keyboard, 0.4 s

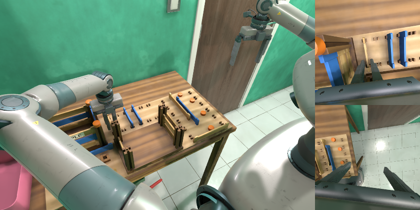R 437 449 807, 0 100 0, 98 0 19, 128. L -212 667 571, 0 100 0, 89 0 46, 22. Camera 713, 1 68 73, 100 -1 0

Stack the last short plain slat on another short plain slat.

L> f4
